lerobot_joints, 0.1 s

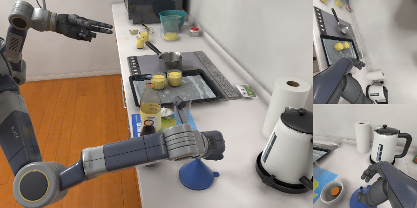R joints 99 57 -57 65 83 -64 2, 412 -634 144, 42 45 -79, 74 -67 1, 34, tips 15 22 124, 23 72 126, 7 71 125, -10 40 66, -21 39 60. L joints -20 54 -36 104 9 -76 132, 450 -222 414, 18 -98 -5, -90 -18 39, 96, tips 15 12 123, 24 -106 124, 6 -106 125, -10 -41 66, -22 -39 60. Torso joints 633. Camera -144 -864 678, 68 48 -55, 57 -82 -1
{"right_j1.pos": 99.0, "right_j2.pos": 57.0, "right_j3.pos": -57.4, "right_j4.pos": 65.3, "right_j5.pos": 83.3, "right_j6.pos": -64.4, "right_j7.pos": 1.8, "right_grip.pos": 36, "right_thumb_x.pos": 15.1, "right_thumb_y.pos": 22.1, "right_thumb_z.pos": 124.4, "right_index_x.pos": 23.4, "right_index_y.pos": 71.6, "right_index_z.pos": 125.7, "right_middle_x.pos": 6.5, "right_middle_y.pos": 71.2, "right_middle_z.pos": 125.3, "right_ring_x.pos": -9.8, "right_ring_y.pos": 40.2, "right_ring_z.pos": 66.4, "right_little_x.pos": -21.3, "right_little_y.pos": 39.3, "right_little_z.pos": 59.8, "left_j1.pos": -20.3, "left_j2.pos": 54.0, "left_j3.pos": -35.5, "left_j4.pos": 104.1, "left_j5.pos": 9.0, "left_j6.pos": -76.0, "left_j7.pos": 131.8, "left_grip.pos": 100, "left_thumb_x.pos": 14.6, "left_thumb_y.pos": 12.2, "left_thumb_z.pos": 122.7, "left_index_x.pos": 23.8, "left_index_y.pos": -105.6, "left_index_z.pos": 124.3, "left_middle_x.pos": 6.4, "left_middle_y.pos": -106.2, "left_middle_z.pos": 125.4, "left_ring_x.pos": -9.6, "left_ring_y.pos": -40.5, "left_ring_z.pos": 66.1, "left_little_x.pos": -21.5, "left_little_y.pos": -39.1, "left_little_z.pos": 59.6, "t1.pos": 632.6}

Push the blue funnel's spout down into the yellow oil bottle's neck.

{"right_j1.pos": 98.4, "right_j2.pos": 54.9, "right_j3.pos": -57.4, "right_j4.pos": 63.8, "right_j5.pos": 82.8, "right_j6.pos": -63.3, "right_j7.pos": -0.5, "right_grip.pos": 35, "right_thumb_x.pos": 15.4, "right_thumb_y.pos": 22.4, "right_thumb_z.pos": 124.5, "right_index_x.pos": 23.4, "right_index_y.pos": 71.7, "right_index_z.pos": 125.7, "right_middle_x.pos": 6.5, "right_middle_y.pos": 71.4, "right_middle_z.pos": 125.3, "right_ring_x.pos": -9.8, "right_ring_y.pos": 40.2, "right_ring_z.pos": 66.5, "right_little_x.pos": -21.1, "right_little_y.pos": 39.3, "right_little_z.pos": 59.9, "left_j1.pos": -20.3, "left_j2.pos": 54.0, "left_j3.pos": -35.5, "left_j4.pos": 104.2, "left_j5.pos": 8.9, "left_j6.pos": -76.1, "left_j7.pos": 131.8, "left_grip.pos": 100, "left_thumb_x.pos": 14.6, "left_thumb_y.pos": 12.6, "left_thumb_z.pos": 123.5, "left_index_x.pos": 23.9, "left_index_y.pos": -105.8, "left_index_z.pos": 124.5, "left_middle_x.pos": 6.5, "left_middle_y.pos": -106.2, "left_middle_z.pos": 125.4, "left_ring_x.pos": -10.1, "left_ring_y.pos": -40.2, "left_ring_z.pos": 65.8, "left_little_x.pos": -21.4, "left_little_y.pos": -38.6, "left_little_z.pos": 60.4, "t1.pos": 632.6}
